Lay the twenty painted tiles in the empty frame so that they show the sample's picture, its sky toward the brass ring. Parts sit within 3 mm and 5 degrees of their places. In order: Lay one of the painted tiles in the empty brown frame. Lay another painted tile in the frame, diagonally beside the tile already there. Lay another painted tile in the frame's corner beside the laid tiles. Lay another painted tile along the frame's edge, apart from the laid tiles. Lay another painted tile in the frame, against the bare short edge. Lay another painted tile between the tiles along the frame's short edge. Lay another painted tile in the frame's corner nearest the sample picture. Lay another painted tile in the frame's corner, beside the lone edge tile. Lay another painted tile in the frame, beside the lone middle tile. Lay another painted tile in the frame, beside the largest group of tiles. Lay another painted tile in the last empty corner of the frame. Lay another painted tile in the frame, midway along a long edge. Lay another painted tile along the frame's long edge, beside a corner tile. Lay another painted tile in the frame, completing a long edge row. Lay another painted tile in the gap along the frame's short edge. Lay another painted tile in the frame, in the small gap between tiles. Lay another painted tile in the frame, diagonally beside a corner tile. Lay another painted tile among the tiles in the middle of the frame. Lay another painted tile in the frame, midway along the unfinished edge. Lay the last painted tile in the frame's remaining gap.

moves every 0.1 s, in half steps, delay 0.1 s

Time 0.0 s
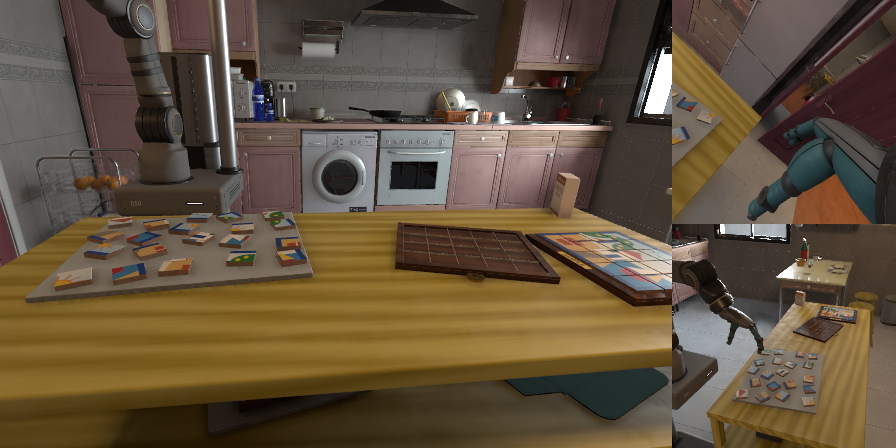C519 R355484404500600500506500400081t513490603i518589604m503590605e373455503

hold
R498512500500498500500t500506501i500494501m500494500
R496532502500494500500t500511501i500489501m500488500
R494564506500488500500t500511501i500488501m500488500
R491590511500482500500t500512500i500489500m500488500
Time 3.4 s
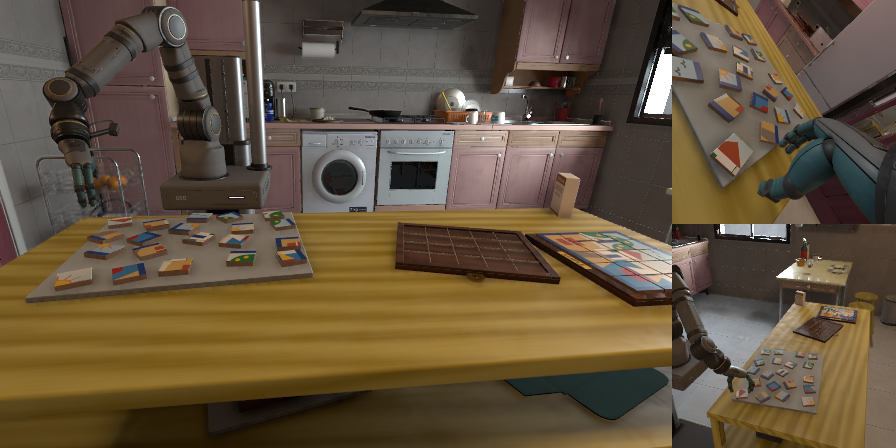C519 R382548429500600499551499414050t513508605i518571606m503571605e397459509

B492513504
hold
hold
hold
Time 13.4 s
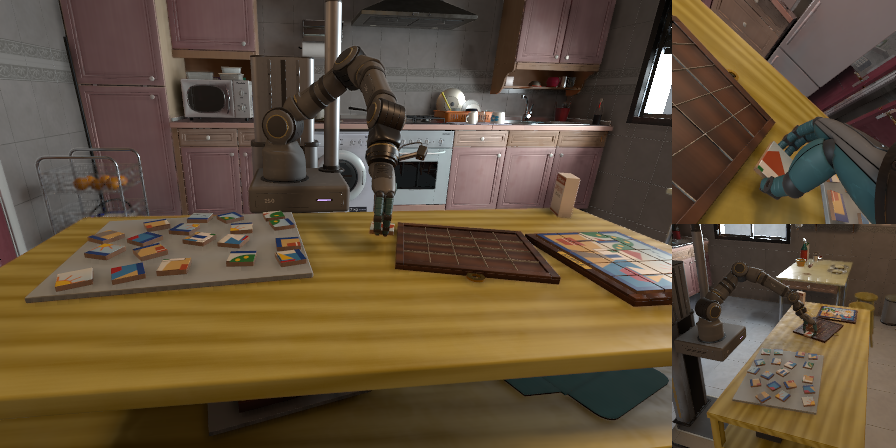C519 R531555409500600501482501402041t513512605i518565605m504566605e522481507

B518556500
Rt501505500 B515550500
B513542500
B510533500
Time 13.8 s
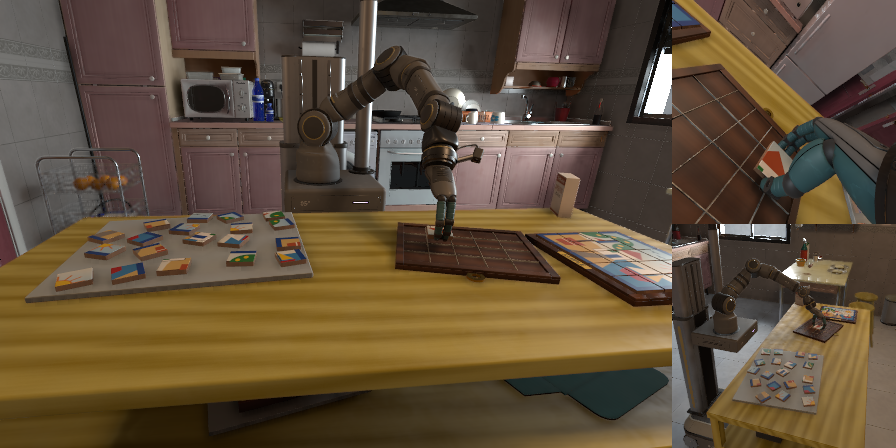C519 R557555405500600501482501402041t513512605i518565605m504566605e544481503

B508523500
B504513500
hold
hold
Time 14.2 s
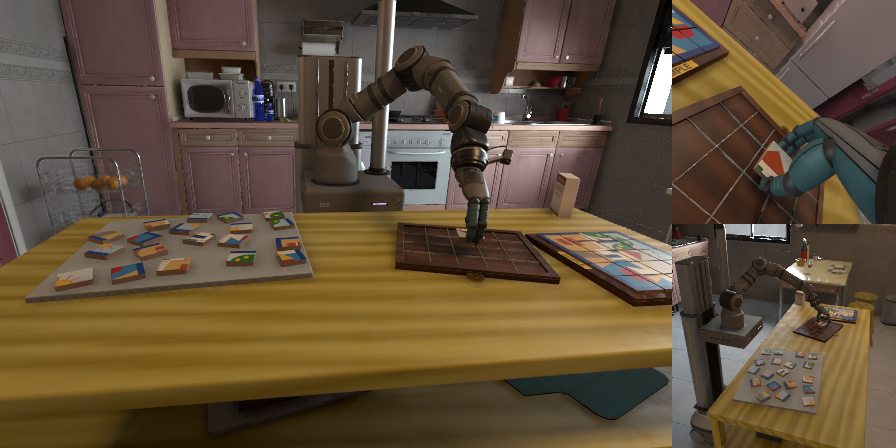C519 R563555403500600501482501402041t513512605i518565605m504566605e551481501

hold
hold
hold
hold
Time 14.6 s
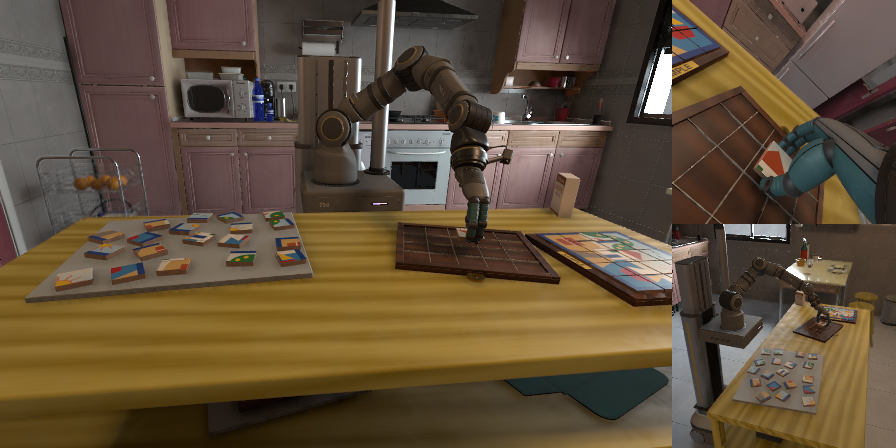C519 R563555403500600501482501402041t513512605i518565605m504566605e551481502

R496502496
R494506494498500498500
R494510494
R496512496
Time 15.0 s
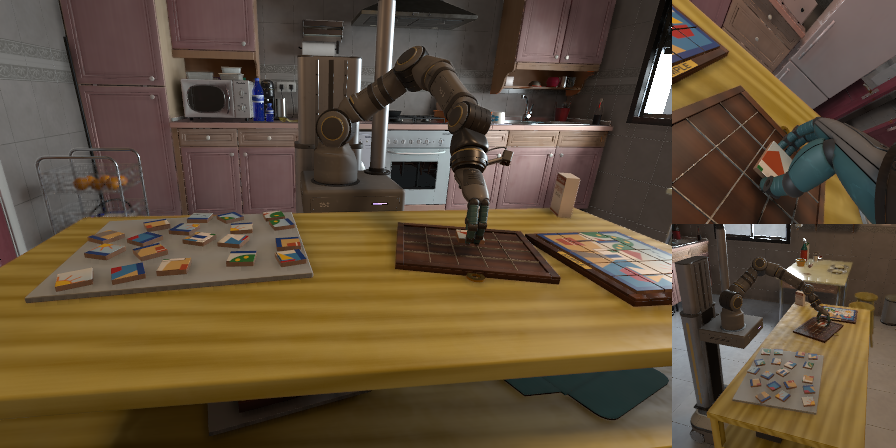C519 R562556403501600500482500402041t513512605i518565605m504566605e550481501

R498518498
R498522500
R498522500
R498518500
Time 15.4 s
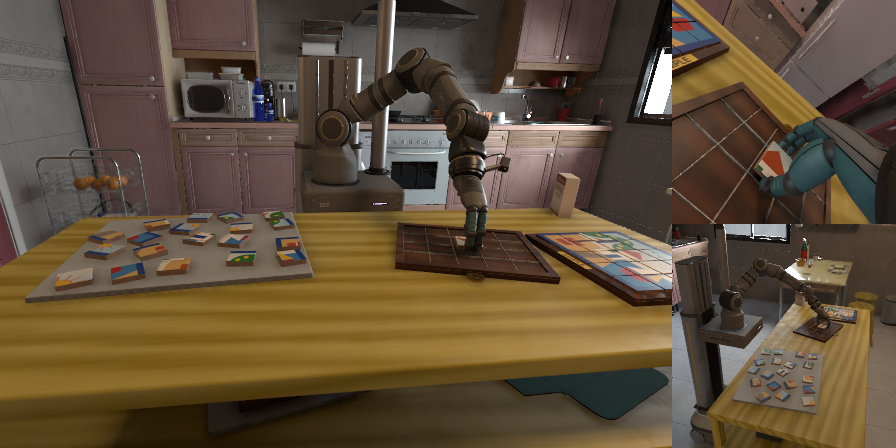C519 R562560403501600500482500402041t513512605i518565605m504566605e551482500

hold
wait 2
R496500500t500504500i500498500
R496502500502502500500t500501500i500499500m500499500
Rt500499500i500501500m500501500
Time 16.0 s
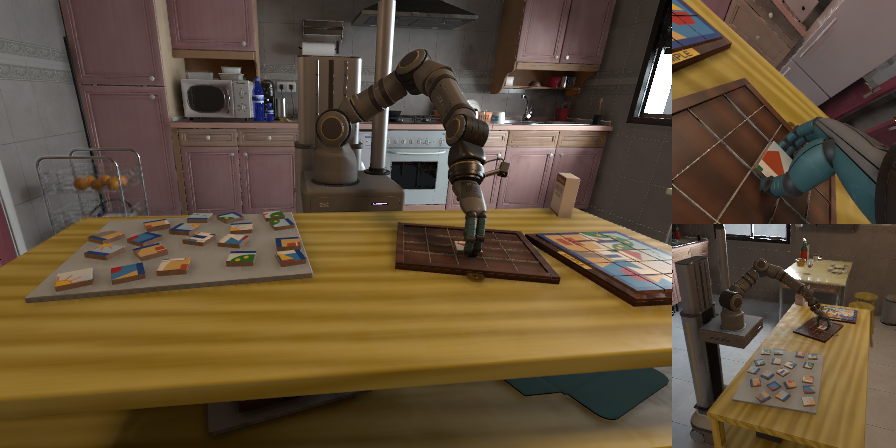C519 R562561403501600500482500402041t513512605i518565605m504566605e551483500

R498500498t500499500i500501500m500502500
R498498498t500498500i500502500m500502500
R498494498t500497500i500503500m500503500
R498480500t500496500i500504500m500503500
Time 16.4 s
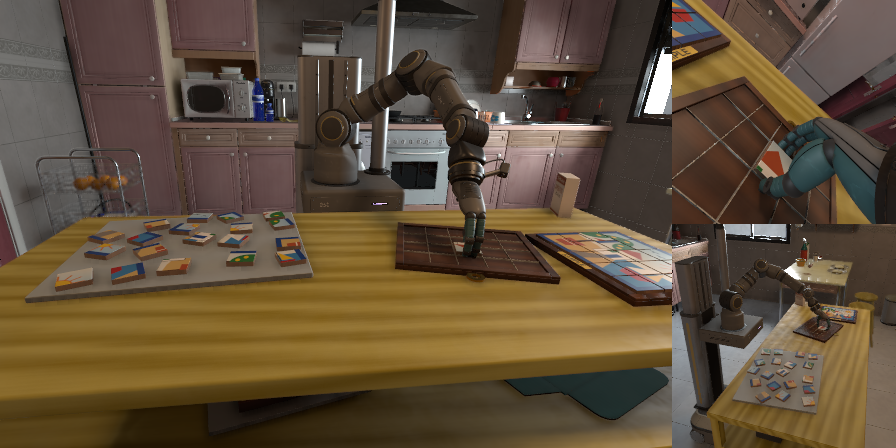C519 R562561403501600501481501402046t513510605i518568606m503568605e551483499

R496468500t500498500m500503500
R480462500
R456464497
R421466496
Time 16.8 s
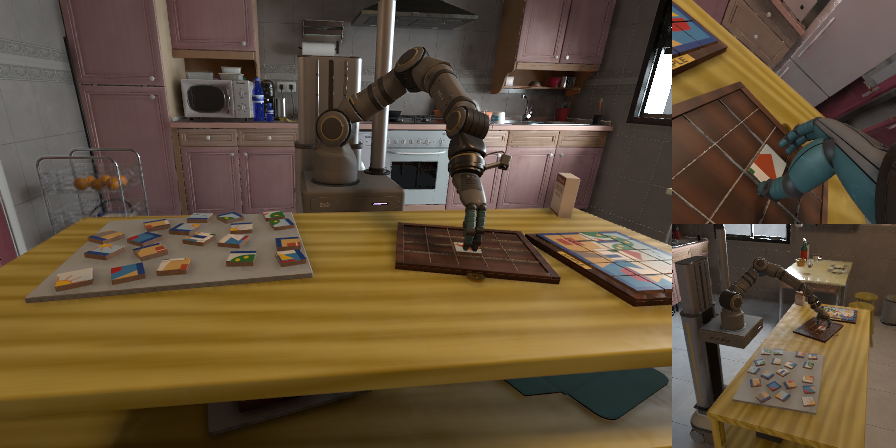C519 R560556403501600501481501402050t513508605i518570606m503571605e549479500

R393466494
R371476494
R361488495500502500500
R357498493
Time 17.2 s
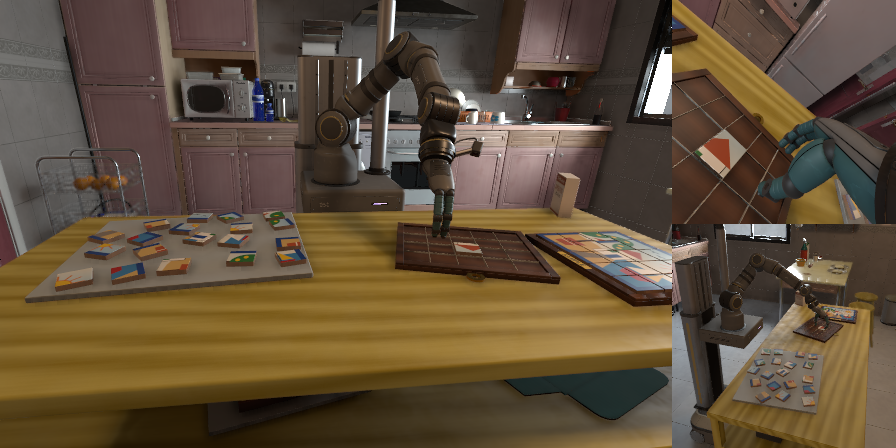C519 R538551401501600500481501402050t513508605i518571606m503571605e538470498

R355500493
R355500493
R355500495500502502500
R355500495
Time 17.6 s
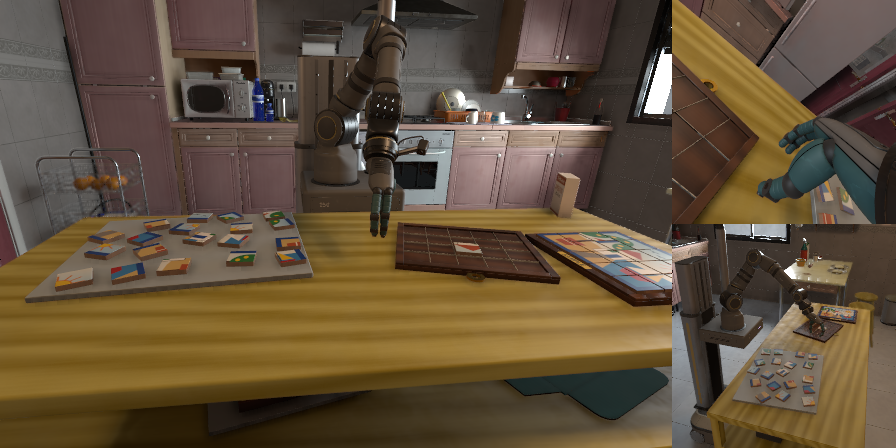C519 R511551400501600500480501402050t513508605i518571606m503571605e523464492

R355500493
R355500493500502500500
R353500493e424502474
R353500493498502500500e428508473
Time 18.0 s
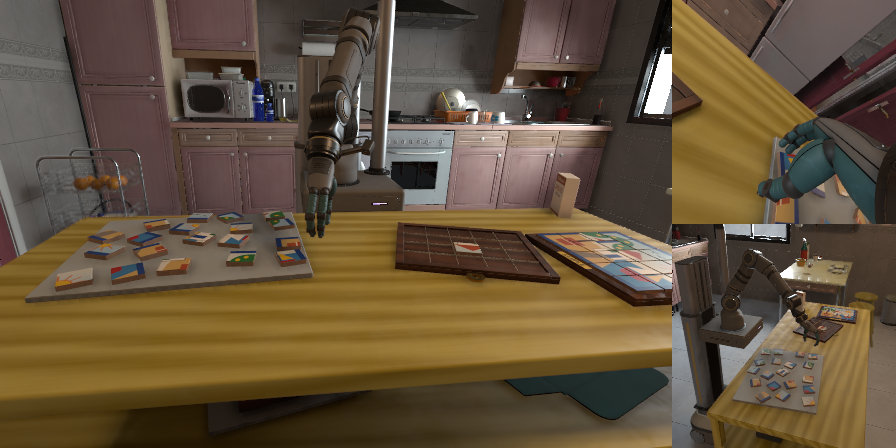C519 R489551399500600500480500402050t513508605i518571606m503571605e508462488

R353500493
R355500493
R355500495500502500500
R355500495
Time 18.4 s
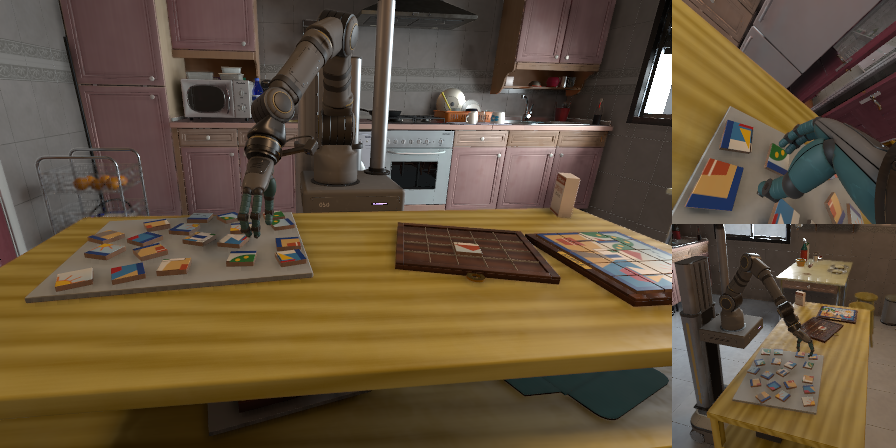C519 R459551397500600500479500402050t513508605i518571606m503571605e495465482

R355500495
R355500493498502500500
R355500493
R355500493
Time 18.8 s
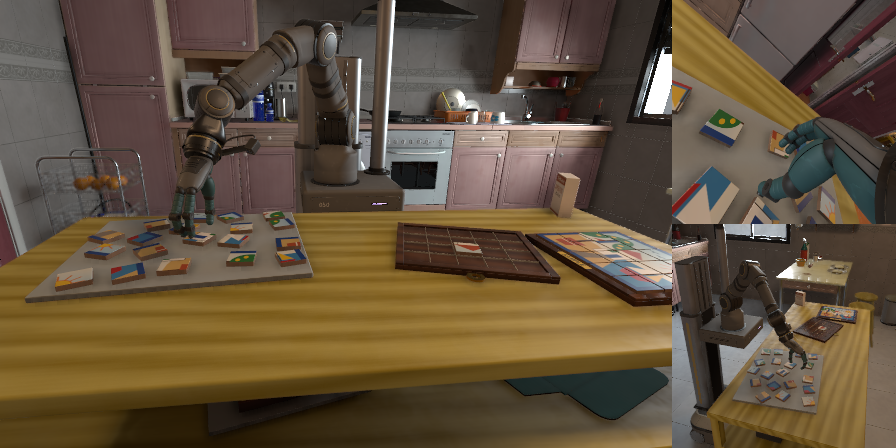C519 R436551396500600500478500402050t513508605i518571606m503571605e482473476

R359504495500502502500
R371512496
R389520494
R417522496498502500500
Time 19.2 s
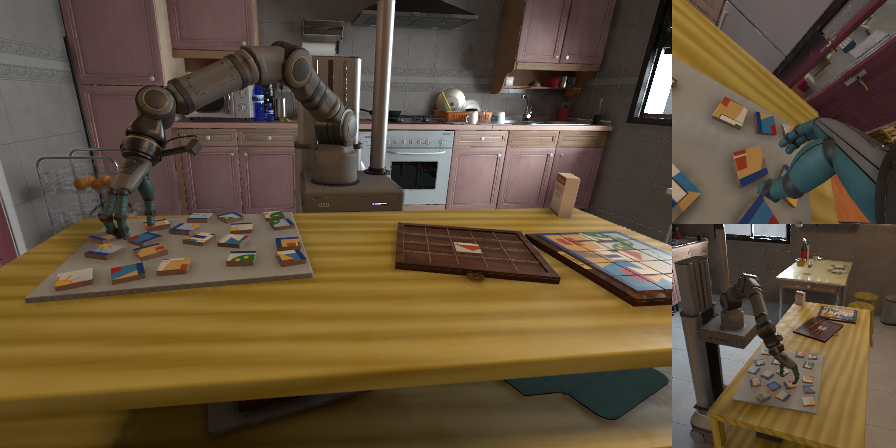C519 R408553395500600500477500403050t513508605i518571606m503571605e468488472

R444518496
R472514496
R490512497
R498508498
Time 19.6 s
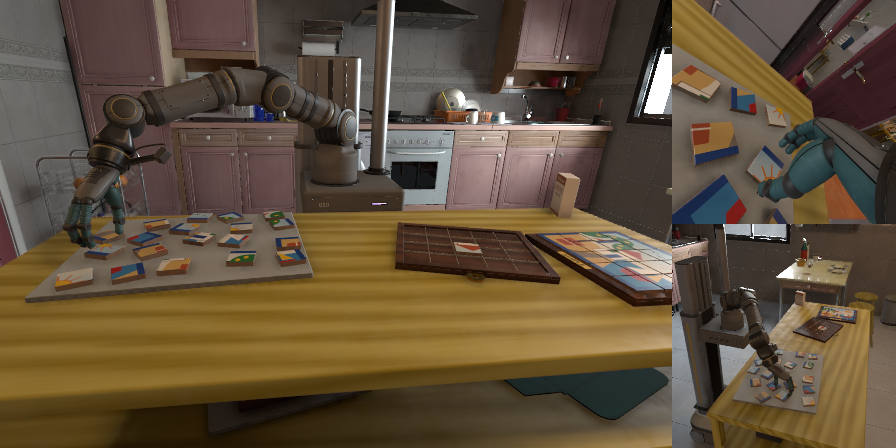C519 R401556394500600499476500403050t513508605i518571606m503571605e462497472

hold
hold
hold
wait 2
R504500500
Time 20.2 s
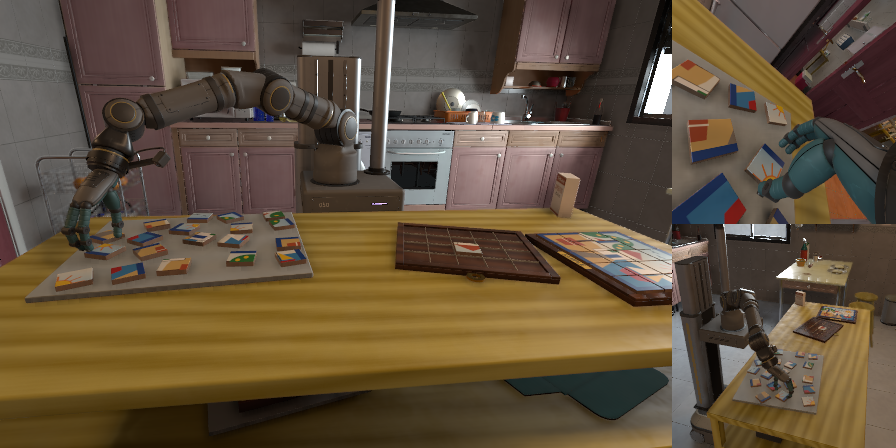C519 R401557394500600499476499403050t513508605i518571606m503571605e462497472

hold
hold
hold
R502512500
R502524500500498502500
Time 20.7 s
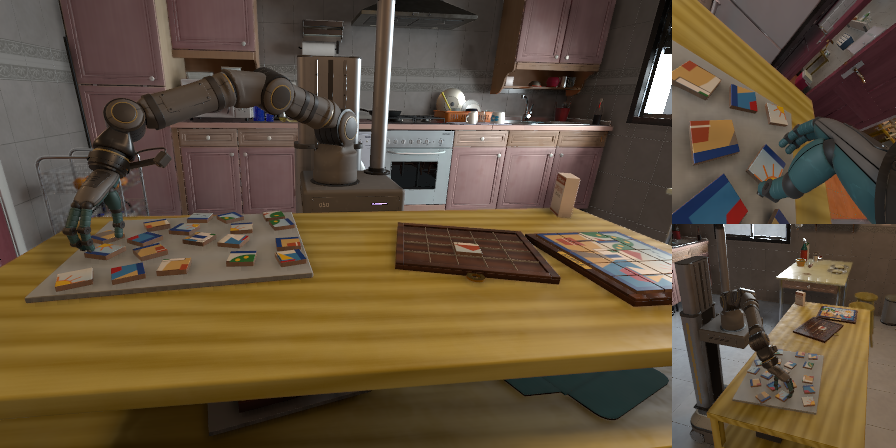C519 R401557394500600499476499403050t513508605i518571606m503571605e462496472

R502526500
R500518500
R500508500
R500504500
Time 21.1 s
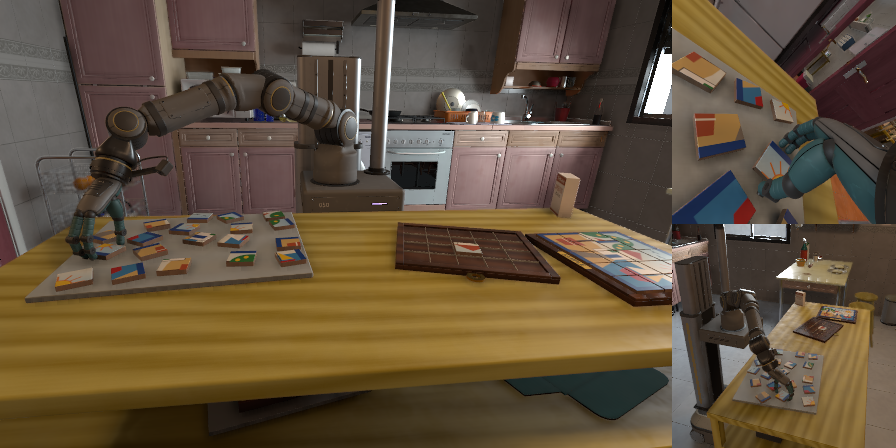C519 R401561394499600499477499403050t513508605i518571606m503571605e462497471

Rt500500499
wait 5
Rt500506500i500495500m500494500
R500502500i500490500m500490500
Ri500495500m500495500
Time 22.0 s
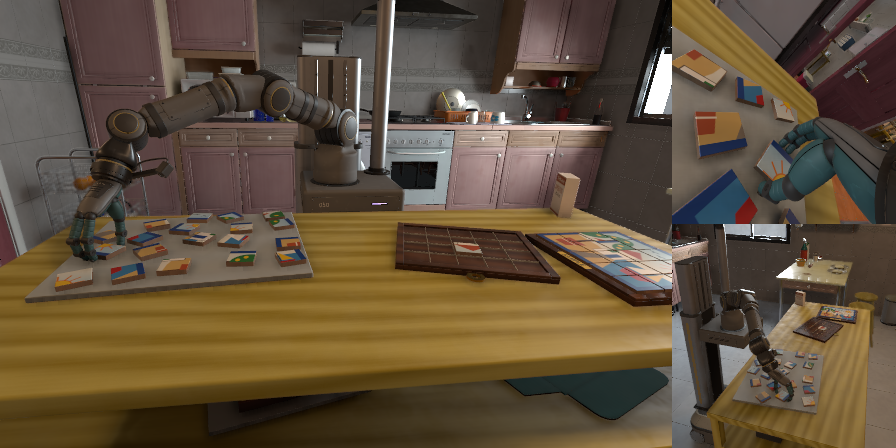C519 R401561394499600499477499403046t513510604i518569606m503568605e462497471

Rt500501500i500495500m500498500
Rt500503500i500498499
R502500500500500500500t500505500i500497499m500498499
R502488500t500506500
R504472498
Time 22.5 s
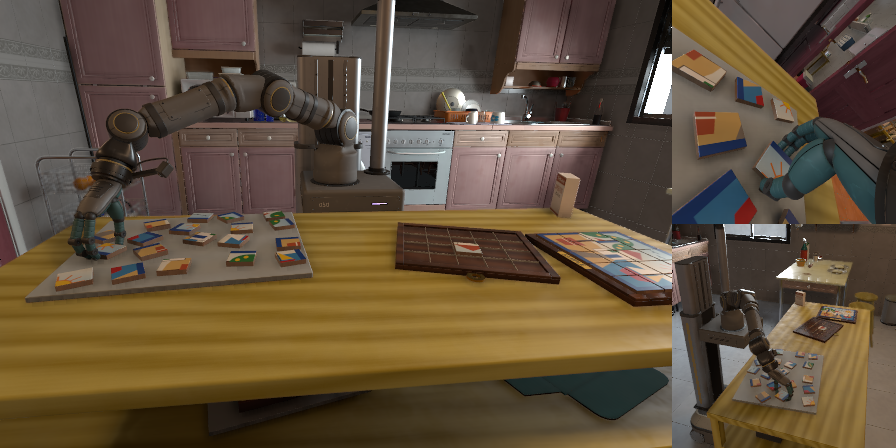C519 R401561394499600499477499403041t513511604i518565605m503565605e462497471

R518460499m500498500
R542460499e538450499
R576460500e560426501
R604460498
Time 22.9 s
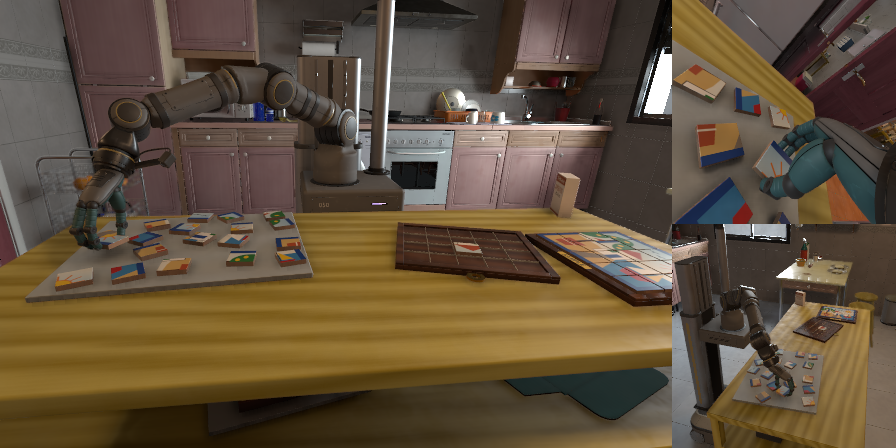C519 R406555394499600499477499403041t513511605i518565605m503565605e468489472

R626472498498498500500
R636486500
R642498499
R644500499
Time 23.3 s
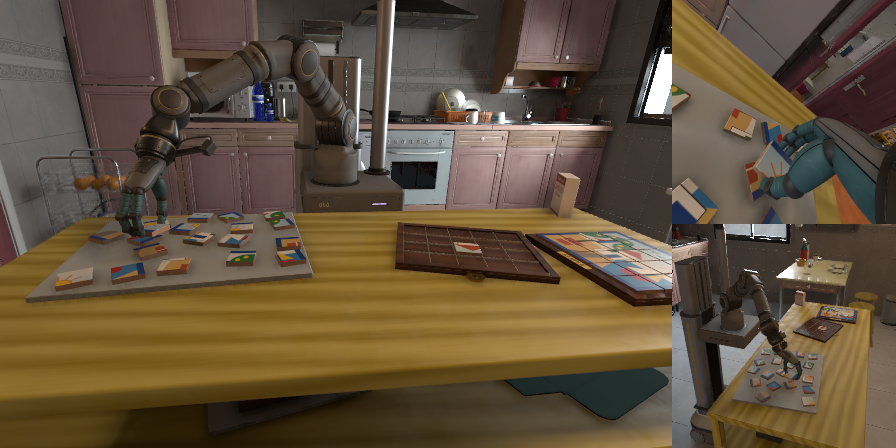C519 R429551394499600497478497403041t513511605i518565605m503565605e482474476

R644500499500498498500
R644500499
R642500499500498500500
R642500499500498500500
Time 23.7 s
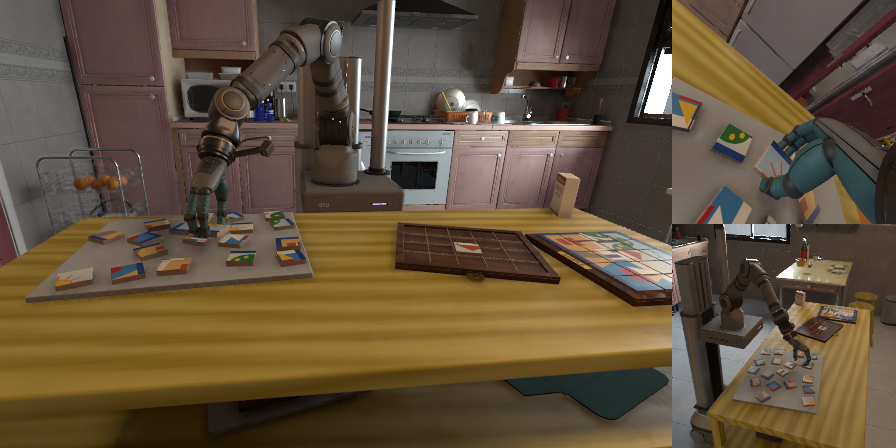C519 R455551394499600497479497402041t513511605i518565605m503565605e494466481

R642498497
R642498497500498500500
R642498497500498500500
R644500499
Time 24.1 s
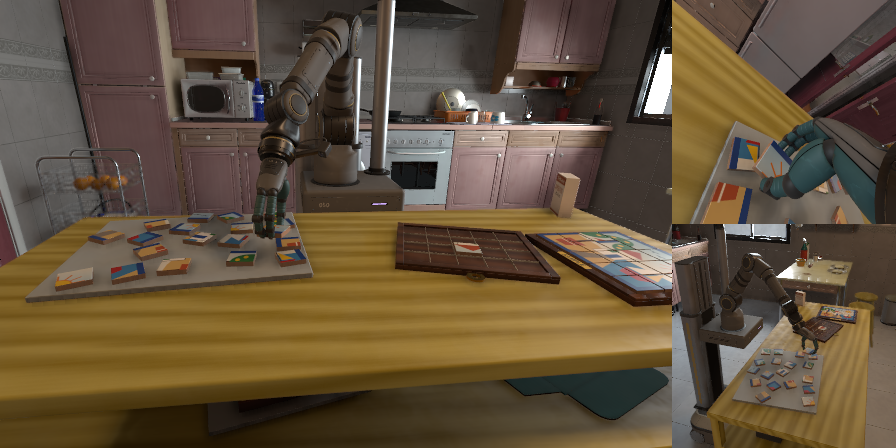C519 R485551394499600497480496402041t513511605i518565605m503565605e508464485

R644500499498498498500e594510519
R644500497e598518521
R644498497498498500500e598524523
R646498497e594532525
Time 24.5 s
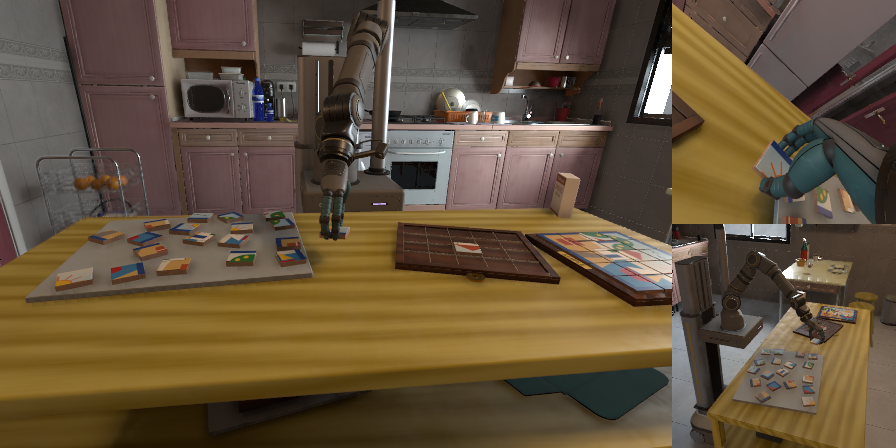C519 R511551394499600496480496402041t513511605i518565605m503565605e525467489

R646500499498498500500e592538527
R642504499
R628516498
R610526498500498500500
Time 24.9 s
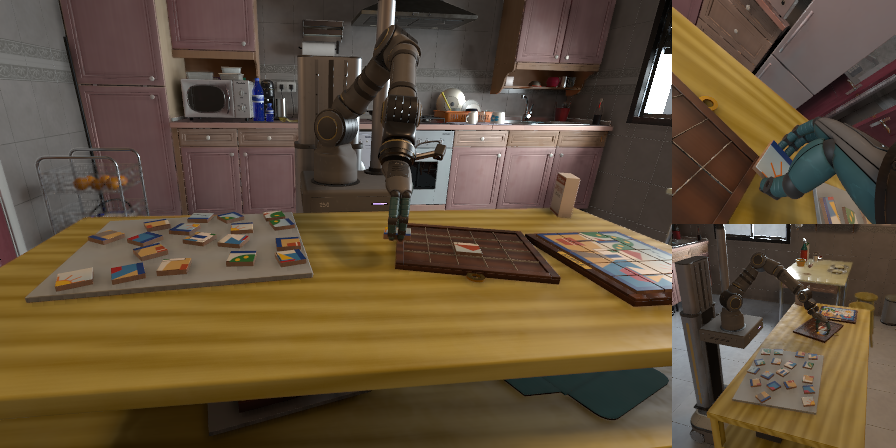C519 R534551394499600495481495402041t513511605i518565605m503565605e541474494

R580528498
R554524500
R526518500
R508516499
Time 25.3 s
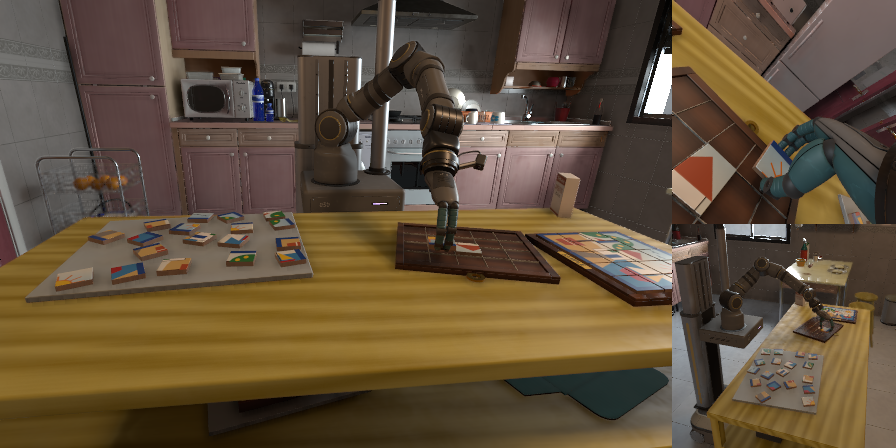C519 R549557394499600495482495402041t513511605i518565605m503565605e547481494

hold
hold
R498500500
hold
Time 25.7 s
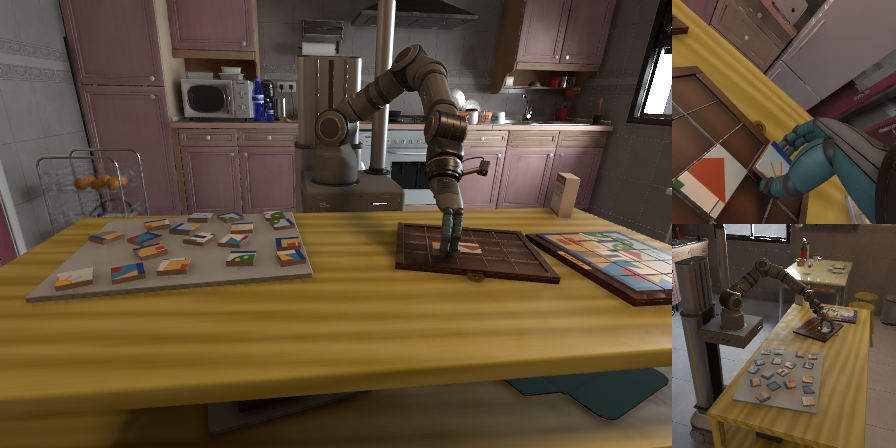C519 R549558394499600495482495402041t513511605i518565605m503565605e547481494

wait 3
R496500498
hold
hold
R498498500
hold
hold
R498504498498498502500
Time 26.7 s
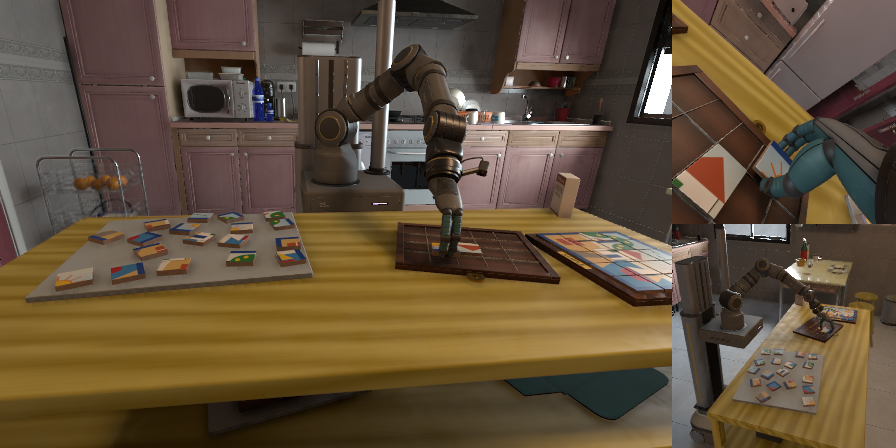C519 R549558393499600495482495402041t513511605i518565605m503565605e547481494

R498510498500498506500
R498514498
R498512498
R498508500
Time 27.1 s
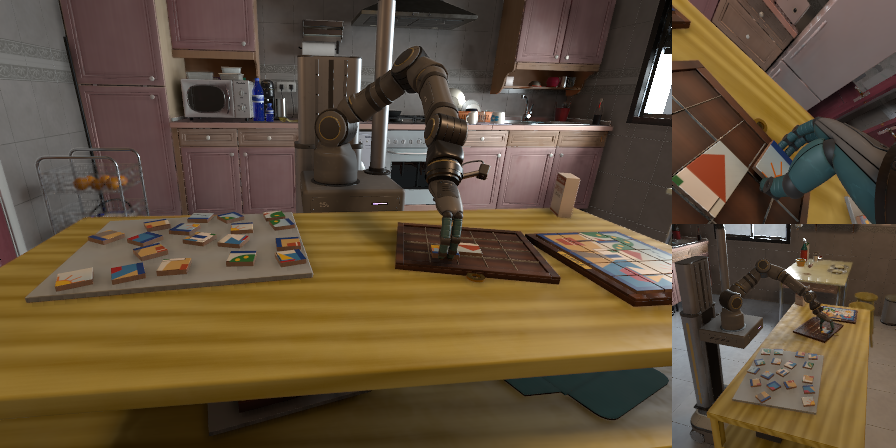C519 R549560393496600495483495402041t513511605i518565605m503565605e548483493

R498504500
hold
hold
hold
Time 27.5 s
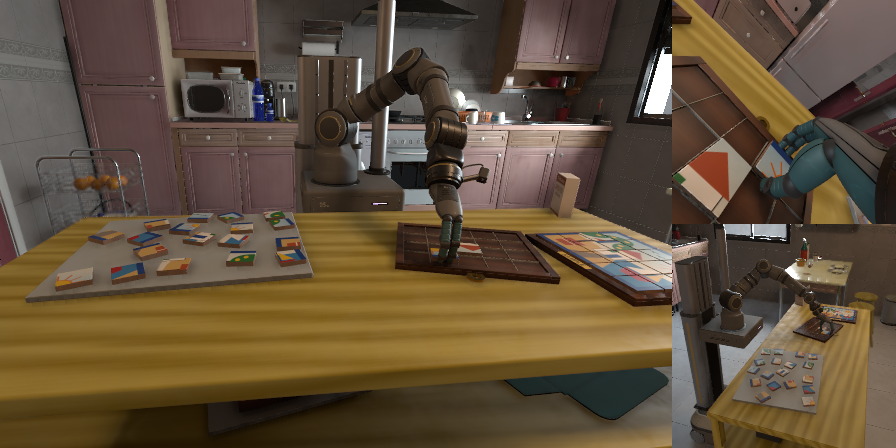C519 R549561393496600495483495402041t513511605i518565605m503565605e548483493

Rt500503500i500498500m500499500
R498500500500498500500t499500500i500499500m500499500
Rt500499500i500501500m500501500
Rt500498500i500502500m500502500
Rt500498500i500503500m500503500
R500494500t500497500i500503500m500503500
